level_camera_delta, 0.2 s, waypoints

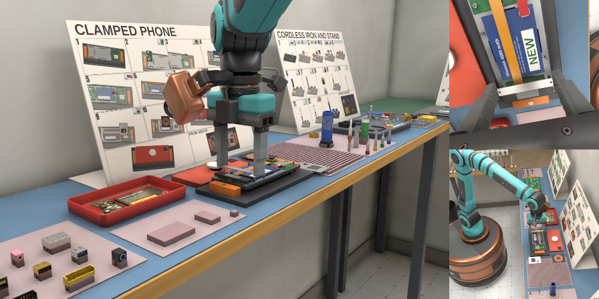R 25 197 694, 0 100 0, 76 0 -65, 69. Camera 248, 0 24 97, 100 1 0

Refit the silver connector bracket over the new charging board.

R501506501502500499493
